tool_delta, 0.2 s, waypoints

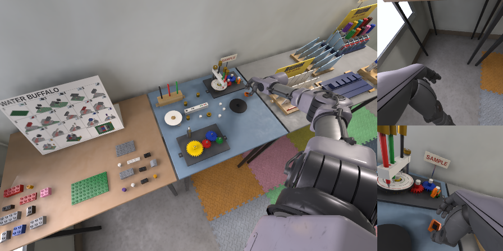R 378 736 674, -22 98 1, -1 -1 100, 38, tips 14 21 125, 23 73 126, 5 73 126, -11 40 66, -27 38 59. L -107 804 -346, 54 84 2, 78 -49 -38, 96, tips 15 12 123, 26 -105 124, 5 -106 125, -16 -106 122, -40 -102 103. Base. Head -53 60. Camera 775, 0 87 50, 100 0 0

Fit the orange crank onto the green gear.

R496500519500500500499t500500500i500499500m500500500r500500499l500500500 L500500500 B500500500
